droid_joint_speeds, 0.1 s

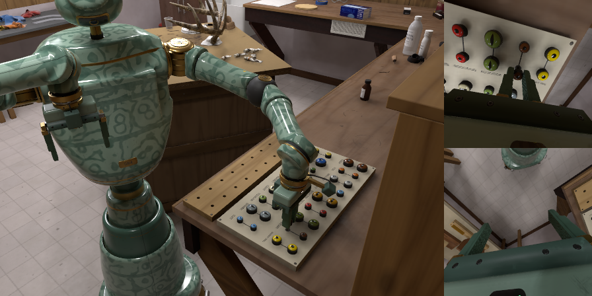R joints 115 38 -85 127 -105 116 -128, 325 -127 236, 0 0 -100, 0 100 0, 110. L joints 84 33 -83 55 -129 103 13, 602 306 35, 0 -1 -100, 40 -91 1, 17. Torso joints 380. Base. Camera 1139 -138 699, -76 36 -54, 45 89 -3

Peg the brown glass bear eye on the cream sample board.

[0.00, 0.00, 0.00, 0.00, 0.00, 0.00, 0.00, 0.00, 0.00, 0.00, 0.00, 0.00, 0.00, 0.00, 0.00, 1.00, 0.000, 0.000, 0.000, 0.00]
